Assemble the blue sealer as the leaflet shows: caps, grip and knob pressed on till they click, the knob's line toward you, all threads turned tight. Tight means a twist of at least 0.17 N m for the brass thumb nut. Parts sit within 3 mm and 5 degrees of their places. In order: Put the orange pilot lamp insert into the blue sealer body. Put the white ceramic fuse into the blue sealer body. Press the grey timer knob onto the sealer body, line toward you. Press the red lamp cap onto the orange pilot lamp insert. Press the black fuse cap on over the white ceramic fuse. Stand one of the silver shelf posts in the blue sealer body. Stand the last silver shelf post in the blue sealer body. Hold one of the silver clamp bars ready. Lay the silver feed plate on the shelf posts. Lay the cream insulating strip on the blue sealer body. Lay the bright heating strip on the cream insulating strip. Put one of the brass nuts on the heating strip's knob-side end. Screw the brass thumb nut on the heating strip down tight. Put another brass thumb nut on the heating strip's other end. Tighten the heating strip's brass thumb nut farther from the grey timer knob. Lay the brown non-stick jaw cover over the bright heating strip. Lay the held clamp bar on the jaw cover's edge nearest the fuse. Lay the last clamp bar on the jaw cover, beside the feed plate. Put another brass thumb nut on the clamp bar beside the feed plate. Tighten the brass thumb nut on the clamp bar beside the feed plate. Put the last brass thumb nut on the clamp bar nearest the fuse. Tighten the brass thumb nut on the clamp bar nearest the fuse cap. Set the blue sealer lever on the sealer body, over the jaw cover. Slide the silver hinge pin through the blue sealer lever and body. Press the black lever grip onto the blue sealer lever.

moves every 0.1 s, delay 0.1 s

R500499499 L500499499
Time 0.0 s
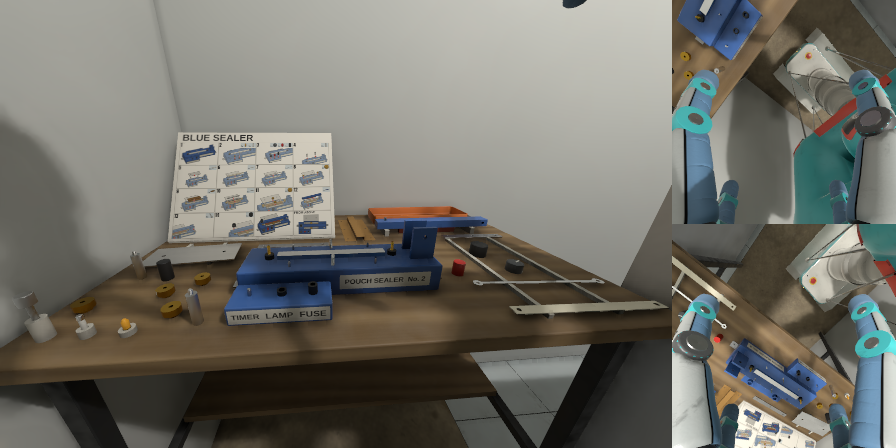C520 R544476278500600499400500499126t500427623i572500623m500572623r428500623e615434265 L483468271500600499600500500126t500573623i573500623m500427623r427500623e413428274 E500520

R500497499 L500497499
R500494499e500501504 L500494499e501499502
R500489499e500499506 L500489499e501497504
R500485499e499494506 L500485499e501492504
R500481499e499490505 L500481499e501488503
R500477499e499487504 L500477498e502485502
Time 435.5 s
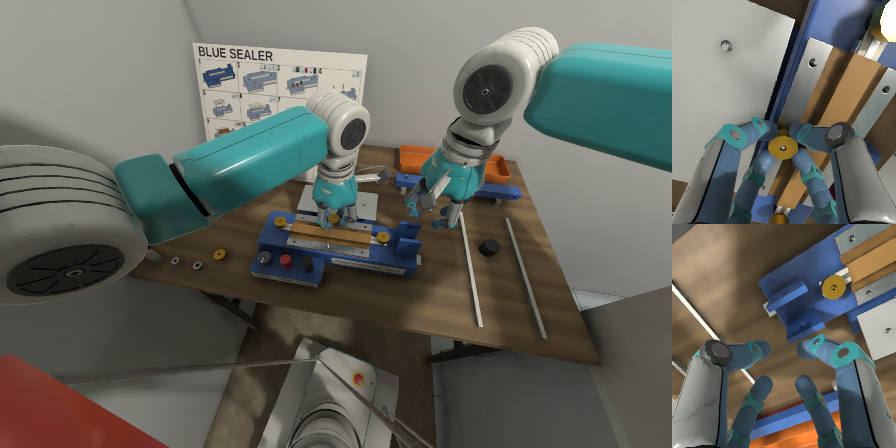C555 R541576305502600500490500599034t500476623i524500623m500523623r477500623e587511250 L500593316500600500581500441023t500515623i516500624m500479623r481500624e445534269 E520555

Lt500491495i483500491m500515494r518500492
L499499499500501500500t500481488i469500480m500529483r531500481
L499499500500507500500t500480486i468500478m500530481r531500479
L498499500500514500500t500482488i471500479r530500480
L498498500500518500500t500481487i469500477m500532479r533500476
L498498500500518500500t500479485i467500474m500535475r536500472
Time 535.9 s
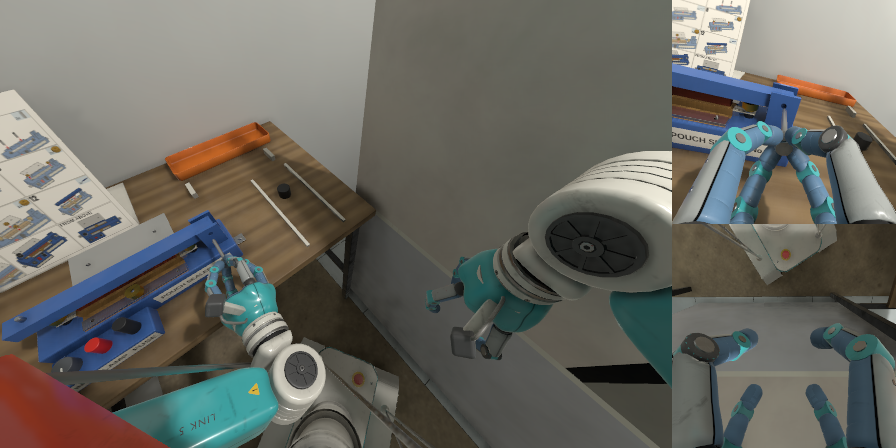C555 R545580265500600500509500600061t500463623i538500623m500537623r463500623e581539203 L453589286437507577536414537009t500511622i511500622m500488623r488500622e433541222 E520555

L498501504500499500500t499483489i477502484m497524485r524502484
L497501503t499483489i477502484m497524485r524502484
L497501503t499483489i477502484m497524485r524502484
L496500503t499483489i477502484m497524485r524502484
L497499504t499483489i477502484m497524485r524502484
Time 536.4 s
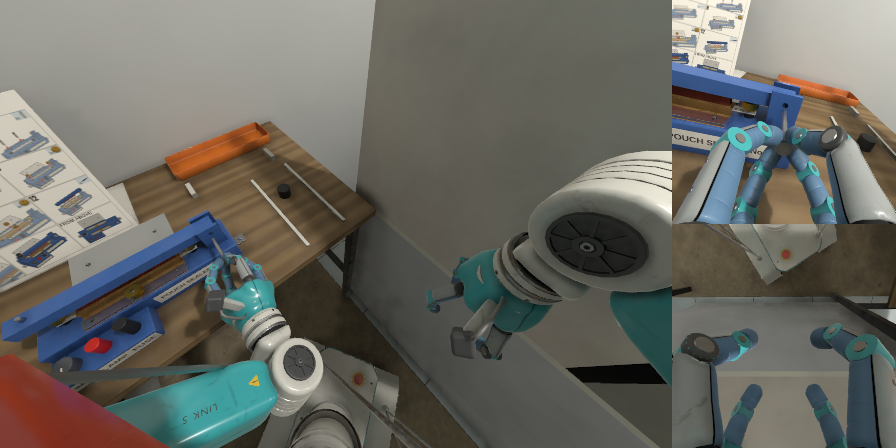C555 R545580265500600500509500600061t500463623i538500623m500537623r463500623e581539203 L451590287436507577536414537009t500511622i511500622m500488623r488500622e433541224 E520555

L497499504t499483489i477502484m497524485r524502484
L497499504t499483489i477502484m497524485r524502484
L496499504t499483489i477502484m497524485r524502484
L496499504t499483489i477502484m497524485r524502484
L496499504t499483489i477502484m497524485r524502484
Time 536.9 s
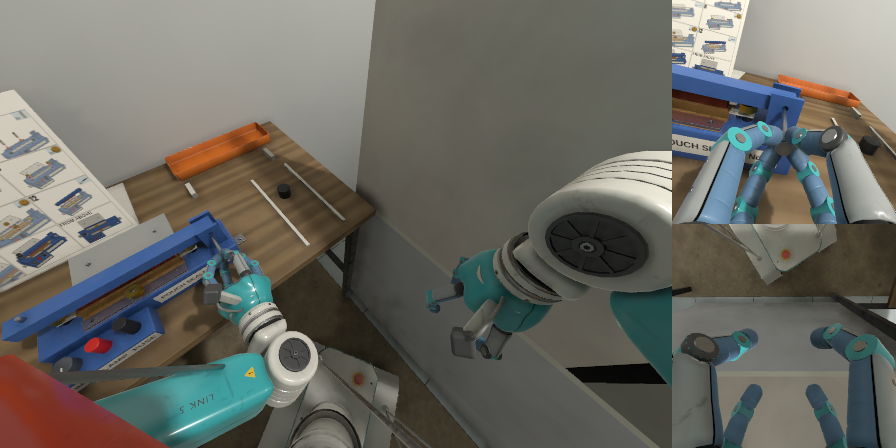C555 R545580265500600500509500600061t500463623i538500623m500537623r463500623e581539203 L449590290436507577536414537009t500511622i511500622m500488623r488500622e432542225 E520555

L496499504t499483489i477502484m497524485r524502484
L496499504t499483489i477502484m497524485r524502484
L497499504t499483489i477502484m497524485r524502484
L497499504t499483489i477502484m497524485r524502484
L496499504t499483489i477502484m497524485r524502484
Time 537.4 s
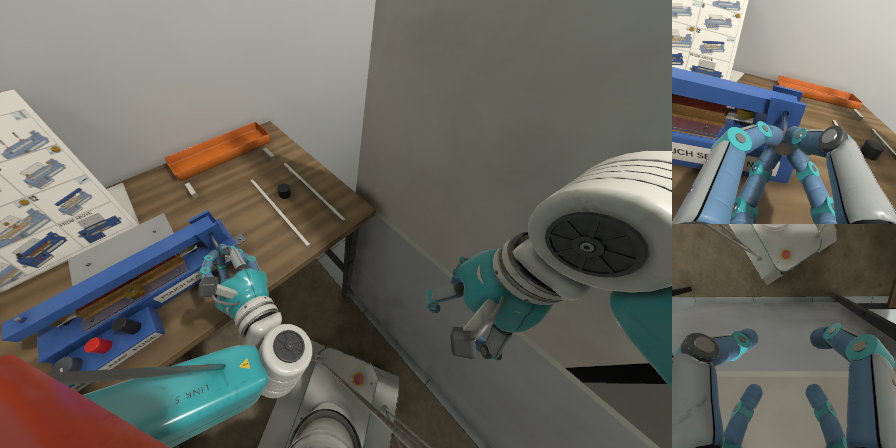C555 R545580265500600500509500600061t500463623i538500623m500537623r463500623e581539203 L448590292436507577536414537009t500511622i511500622m500488623r488500622e430542226 E520555

L496499503t499483489i477502484m497524485r524502484
L496498503t499483489i477502484m497524485r524502484
L496498504t499483489i477502484m497524485r524502484
L496499504t499483489i477502484m497524485r524502484
L497499504t499483489i477502484m497524485r524502484
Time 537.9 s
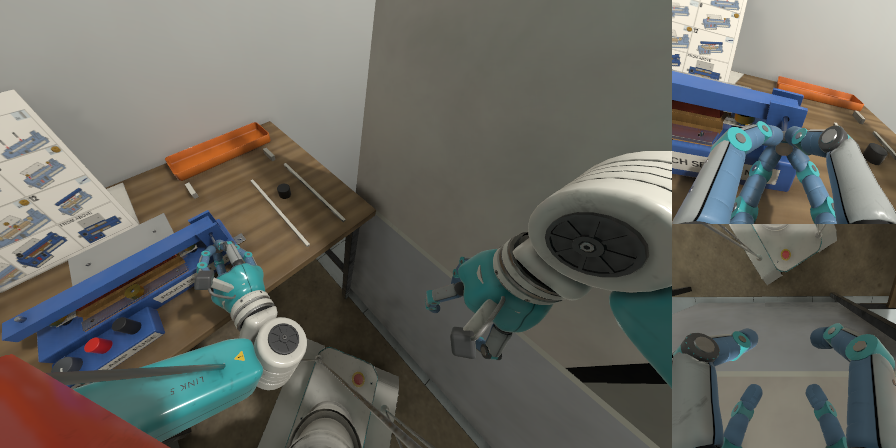C555 R545580265500600500509500600061t500463623i538500623m500537623r463500623e581539203 L446590294436507577536414537009t500511622i511500622m500488623r488500622e429542227 E520555

L497499504t499483489i477502484m497524485r524502484
L496499504t499483489i477502484m497524485r524502484
L496499504t499483489i477502485m497524485r524502484
L496499504t499483489i477502485m497524485r524502484
L496499504t499483489i477502484m497524485r524502484
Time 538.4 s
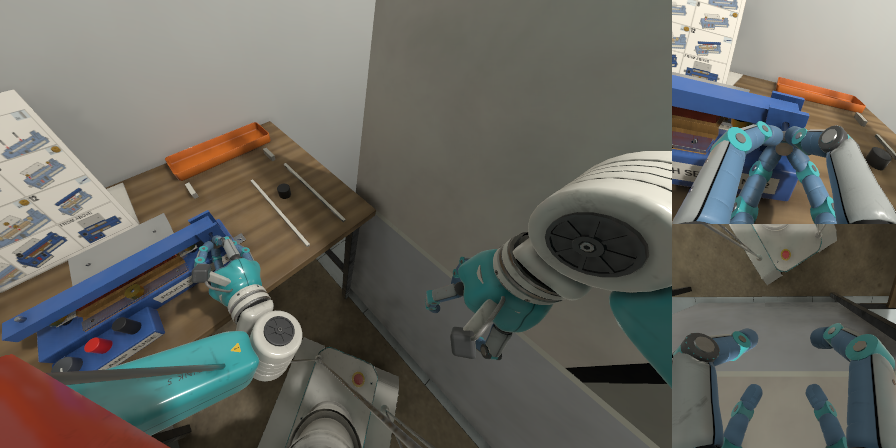C555 R545580265500600500509500600061t500463623i538500623m500537623r463500623e581539203 L444590296436507577536414537009t500511622i511500622m500488623r488500622e428542228 E520555

L496499503t499483489i477502484m497524485r524502484
L496499503i477502485m497524485r524502484
L496499504i477502485m497524485r524502484
L496499504i477502485m497524485r524502484
L496499504i477502485m497524485r524502484
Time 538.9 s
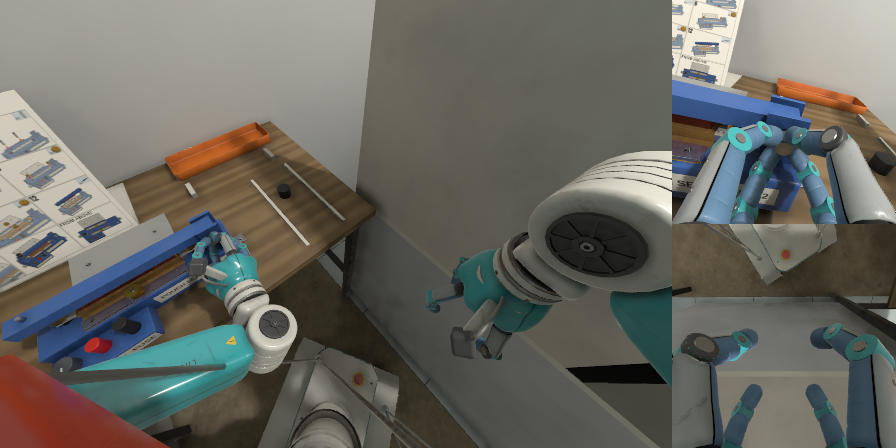C555 R545580265500600500509500600061t500463623i538500623m500537623r463500623e581539203 L442590299436507577536414537009t500511622i511500622m500488623r488500622e426542229 E520555

L496499504i477502485m497524485r524502484
L496499503i477502485m497524485r524502484
L497500502t499483489i477502484m497523485r524502484
Lt499483489i477502484m497523485r524502484
Lt499483489i477502484m497523485r524502484
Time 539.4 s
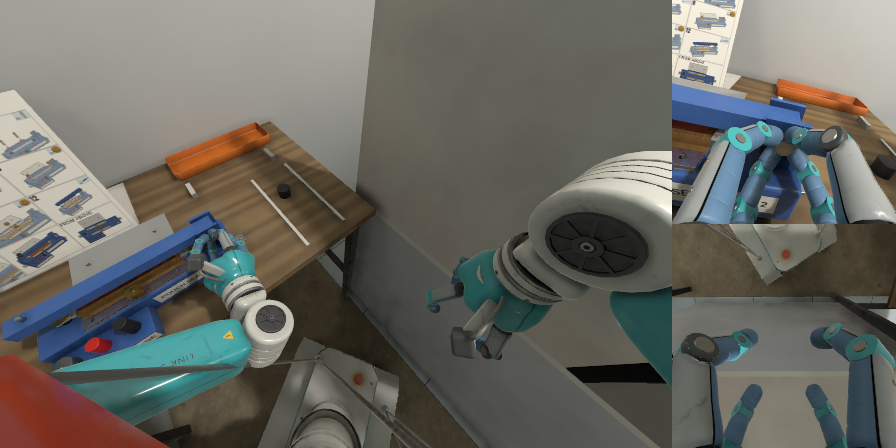C555 R545580265500600500509500600061t500463623i538500623m500537623r463500623e581539204 L441590300436507577536414537009t500511622i511500622m500488623r488500622e425542229 E520555

Lt499483489i477502484m497523485r524502484
Lt499487492i482502489m498518490r519502489
L498499501t500495498i494501497m499507497r507501497
L499498500t500501500i501500500m500499500r499500500
Lt500502500i502500500m500498500r498500500
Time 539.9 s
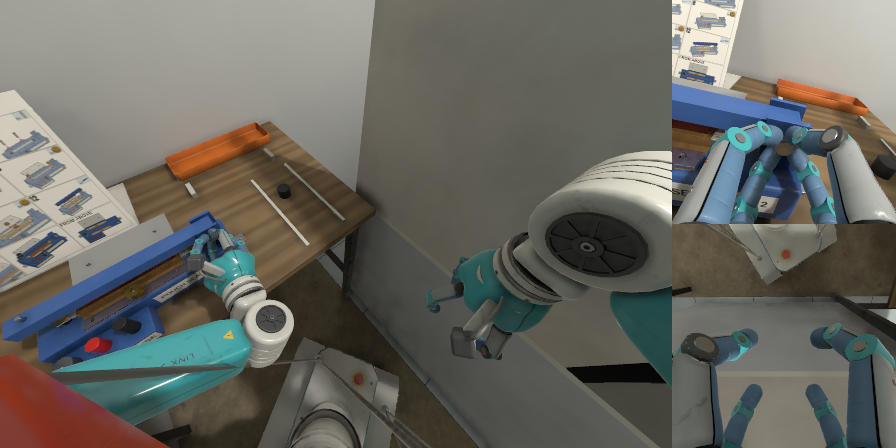C555 R545580265500600500509500600061t500463623i538500623m500537623r463500623e581539204 L441590300436507577536414537010t500511623i511500622m500488623r487500623e426542229 E520555

L499499500t500503500i503500500m500497500r497500500
Lt500504500i504500500m500496500r497500500
Lt500505500i505500500m500496500r495500500
Li505500500r497500500
Lm500498500
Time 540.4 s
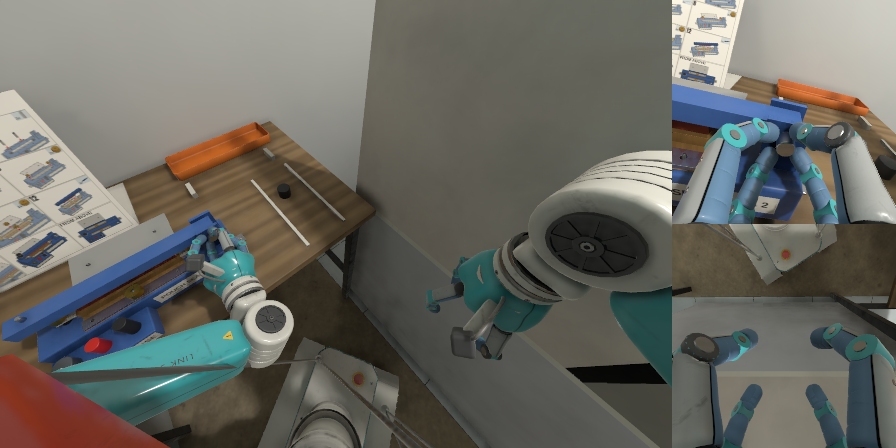C555 R545580265500600500509500600061t500463623i538500623m500537623r463500623e581539203 L441590300436507577536414537020t500516623i516500623m500483623r483500623e426542229 E520555

hold
L501498499t500505500i505500500m500495500r496500500
L506498492t500511500i511500500m500489500r490500500
L511497485
L511494482500500499500
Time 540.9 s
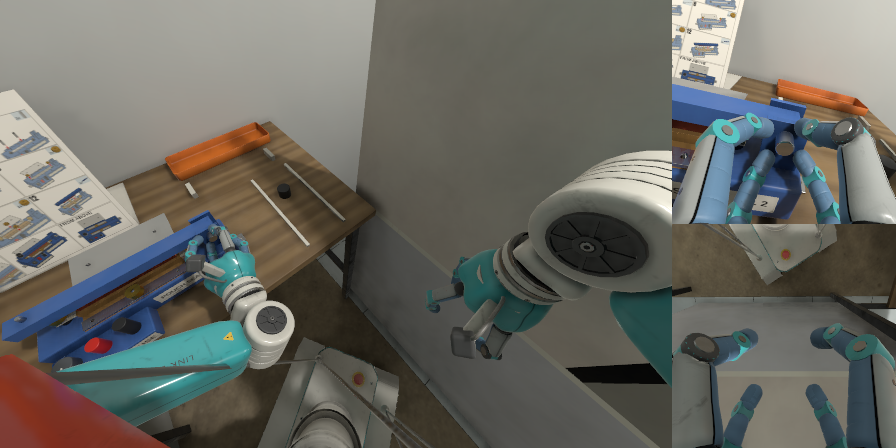C555 R545580265500600500509500600061t500463623i538500623m500537623r463500623e581539203 L442589298436507577536414537037t500526623i525500623m500475623r476500623e427542227 E520555

L506489483500500497500
L499481484498499494500
L495475485496499490500
L496477490495498485500
L497482497494497480500
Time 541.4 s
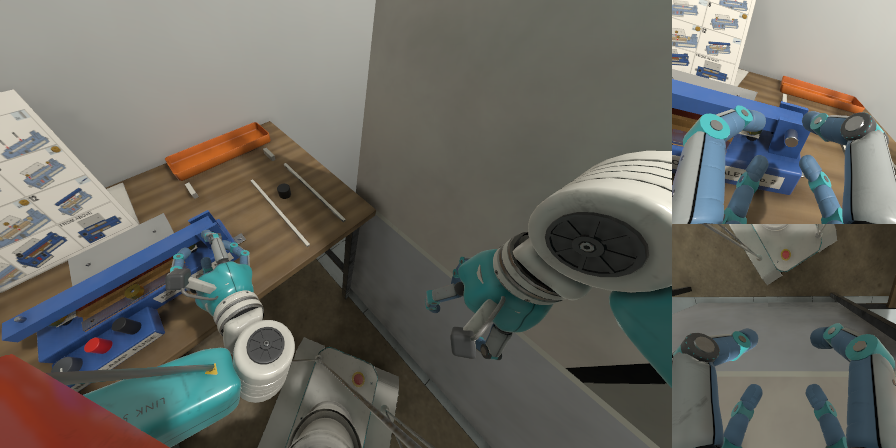C555 R545580265500600500509500600061t500463623i538500623m500537623r463500623e581539203 L444581289437518576525412541045t500529623i529500623m500471623r471500623e420539216 E520555

L499485505492495475500
L501487511490493471500
L504489518489491470500e504501500
L506493524488489470500e512505509
L508497530487487470500e522508519
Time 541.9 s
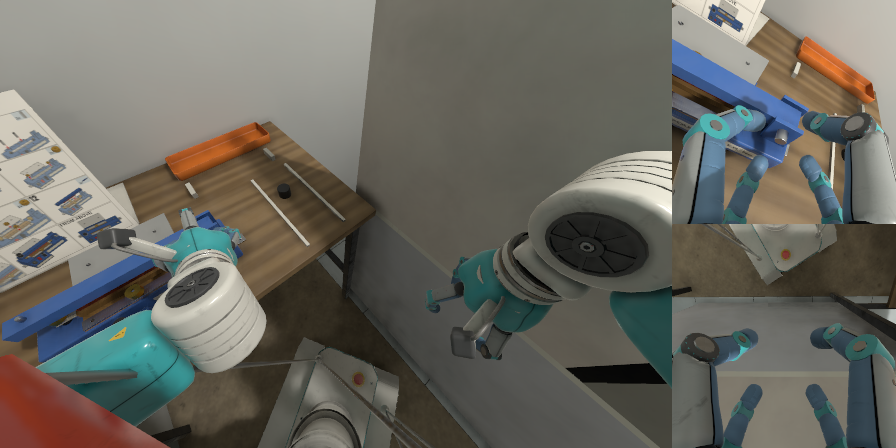C555 R545580265500600500509500600061t500463623i538500623m500537623r463500623e581539204 L445576293446555564481418554046t500529623i530500623m500471623r471500623e418538213 E520555

L510501535486486471500
L512506540484485473500
L514511545483484474500
L516516549482483475500
L517520551482483477500
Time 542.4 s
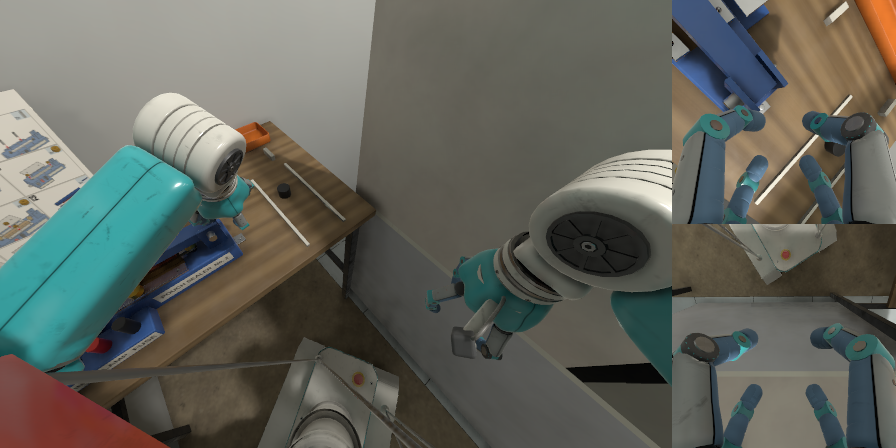C555 R545580265500600500509500600061t500463623i538500623m500537623r463500623e581539204 L451578312472590533431457558046t500529623i530500623m500471623r471500623e434542231 E520555

L518524552484485482500
L518526552487487486500
L517525548491491491500
L514524542495496495500
L511519531497498498500
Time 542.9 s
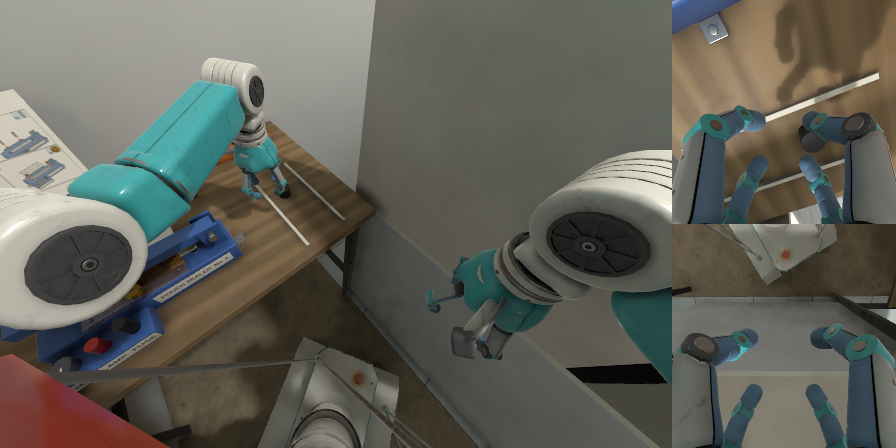C555 R545580265500600500509500600061t500463623i538500623m500537623r463500623e581539203 L462593342498600502410498543046t500529623i530500623m500471623r471500623e446533272 E520555

L507514521
L503507510500499499500
hold
hold
hold
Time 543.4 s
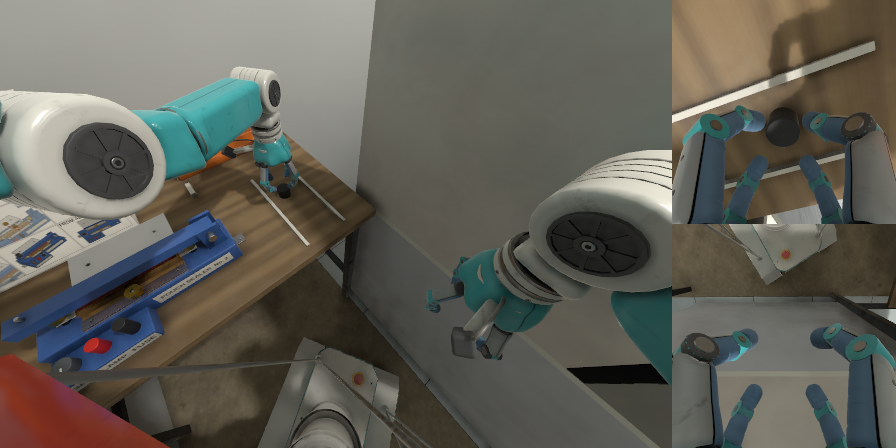C555 R545580265500600500509500600061t500463623i538500623m500537623r463500623e581539203 L464598350501600500409500541046t500529623i530500623m500471623r471500623e447528281 E520555

hold
hold
L502504500500500501500
L503510500
L502513500
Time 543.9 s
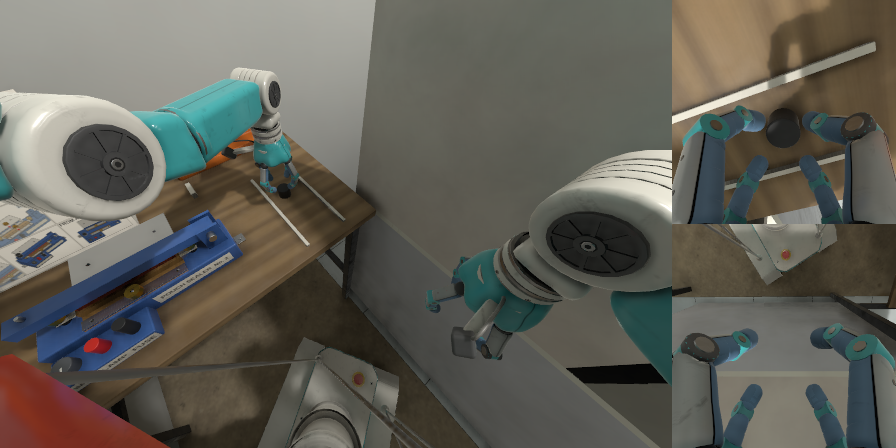C555 R545580265500600500509500600061t500463623i538500623m500537623r463500623e581539203 L465599350500600500409500541046t500529623i530500623m500471623r471500623e447527281 E520555

L501514500
L500512499
L500508499500501500500
L500504499
L500500499500500500500
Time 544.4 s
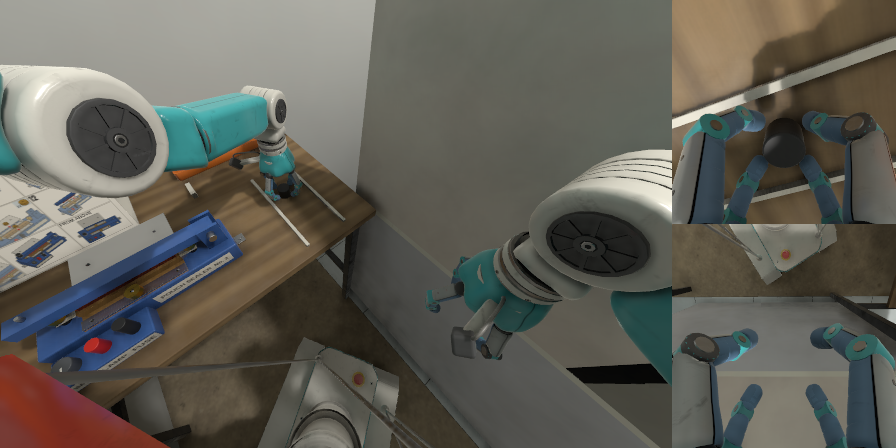C555 R545580265500600500509500600061t500463623i538500623m500537623r463500623e581539203 L465606350500600500409500542046t500529623i530500623m500471623r471500623e448524285 E520555

L500499499
hold
hold
Lt500497500i497500500m500504500r504500500
Lt500496500i496500500m500505500
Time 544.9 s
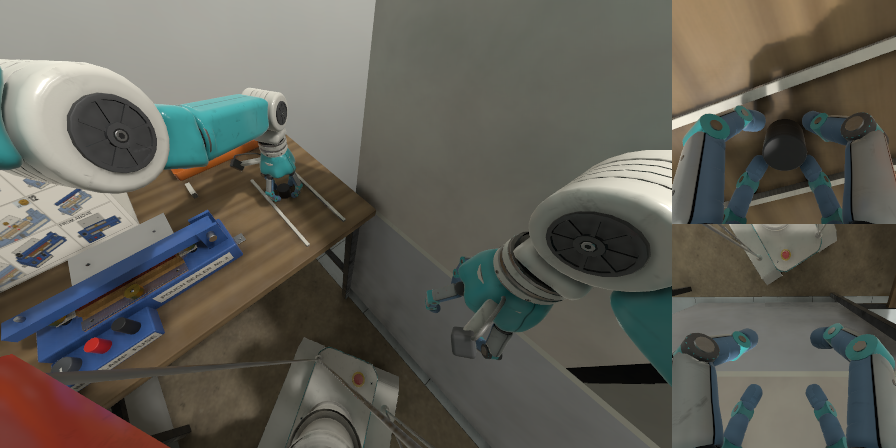C555 R545580265500600500509500600061t500463623i538500623m500537623r463500623e581539203 L465607350500600500409500542046t500529623i530500623m500471623r471500623e448524286 E520555

Lt500496500m500505500r504500500
Lt500496500i496500500m500505500r504500500
Lt500496500i496500500m500505500r504500500
Lt500496500i496500500m500505500r504500500
Lt500496500i496500500m500505500r505500500
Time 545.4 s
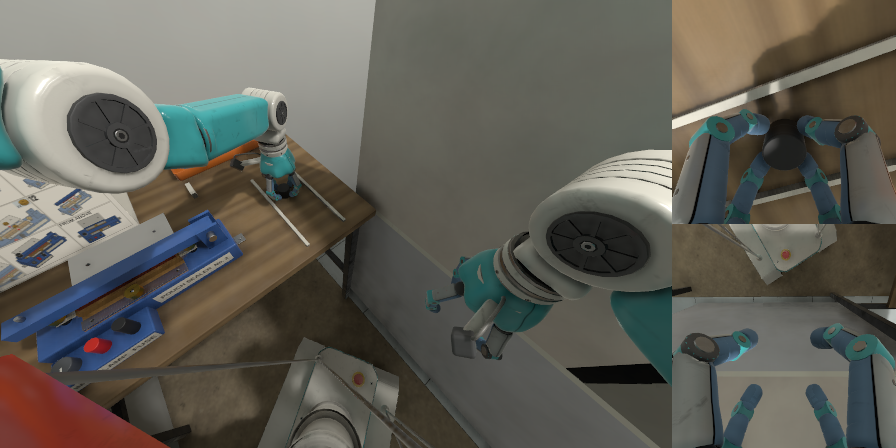C555 R545580265500600500509500600061t500463623i538500623m500537623r463500623e581539203 L465607350500600500409500542032t500523623i524500623m500478623r477500623e448524285 E520555

Lt500501500i496500500m500500499r500500501
Lt500495498i494500498m500508497r507500497
Lt500486493i481500491m500521489r520500490
Lt500478489i472500483m500531482r530500482
Lm500529482
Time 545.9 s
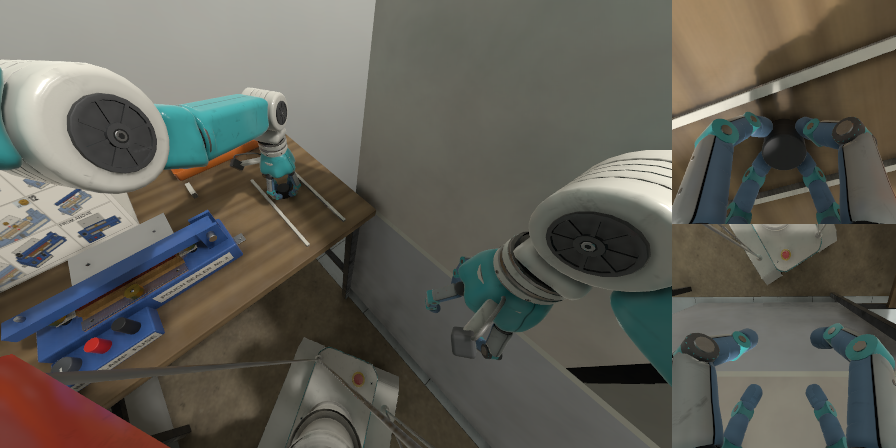C555 R545580265500600500509500600061t500463623i538500623m500537623r463500623e581539203 L465607350500600500409500542028t500521623i521500623m500480623r479500623e448524285 E520555

Lm500528483r528500483
hold
hold
L500491500
L500484500
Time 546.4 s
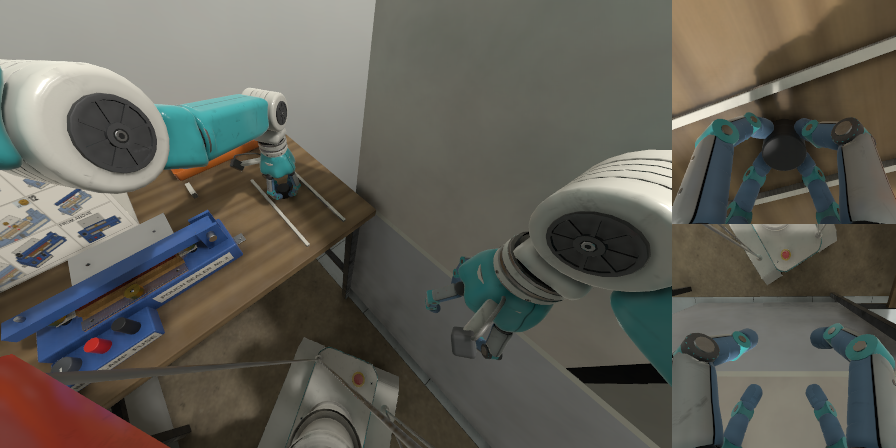C555 R545580265500600500509500600061t500463623i538500623m500537623r463500623e581539203 L465607350500600500409500542027t500521623i521500622m500480623r480500623e448524285 E520555

L500487499
hold
hold
hold
L498489498500498500500
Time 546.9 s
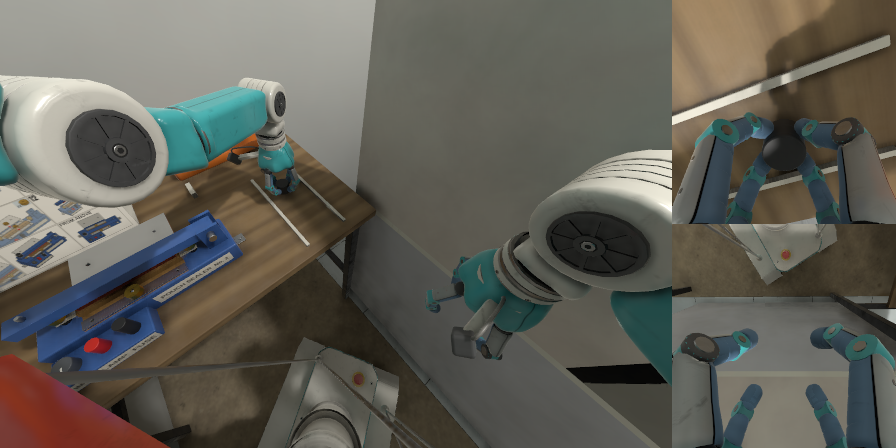C555 R545580265500600500509500600061t500463623i538500623m500537623r463500623e581539203 L465603350500600500409500542027t500521623i521500622m500480623r480500623e447526283 E520555

L495478494500495500500e501509485
L491469489500492500500e501513478
R500499499 L488463486500490500500t500479488i472500483m500530481r529500481
L487462484500489500500t500477487i469500481m500532479r532500479
L486466483500488500500
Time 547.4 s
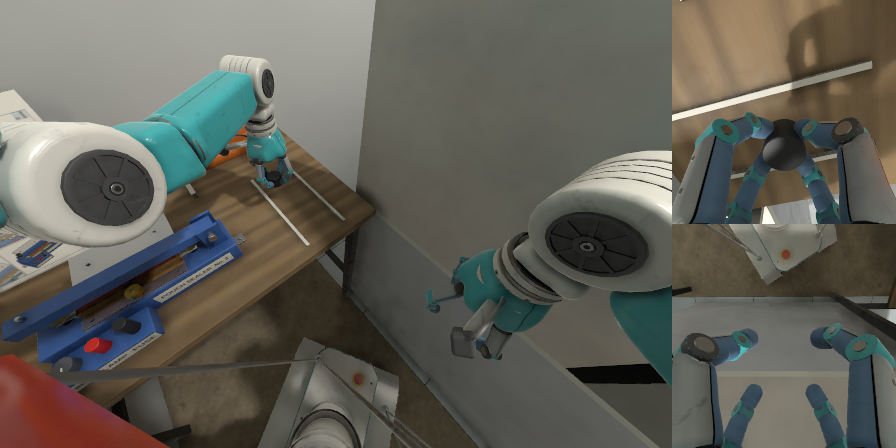C555 R545580265500600500509500600061t500463623i538500623m500537623r463500623e581539203 L461589345500600500405500530027t500521622i521500622m500480623r480500622e447532273 E520555

L487475485500488500500i470500480
L490483488499490500500
L494491493499495500500t500480489i473500484m500529482r529500482
Lt500484492i478500488m500524487r523500487
hold
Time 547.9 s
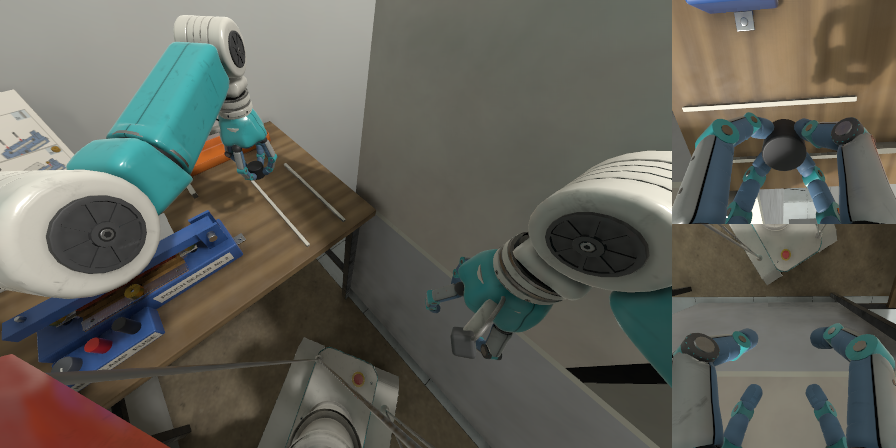C555 R545580265500600500509500600061t500463623i538500623m500537623r463500623e581539203 L456579339500600500401500515027t500521622i521500622m500480623r480500622e447535268 E520555

hold
hold
L498498500500499500500
L495497503
L490495506500498500500e491499506
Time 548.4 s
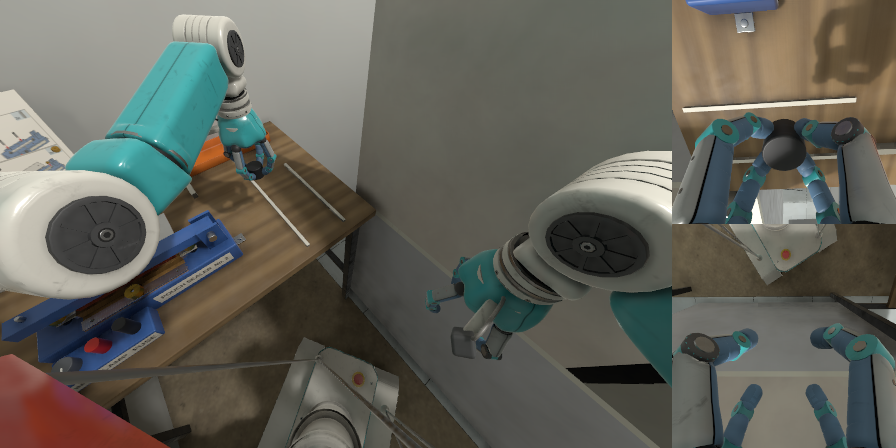C555 R545580265500600500509500600061t500463623i538500623m500537623r463500623e581539203 L456579339500600500401500515028t500521622i521500622m500480623r480500623e447535268 E520555

L485494509500496500500e483499509
L480492511500495500500e477499512
L475489513500494500500e472497514
L473486514501494500500e467495515
L472484513501495500500e463493515
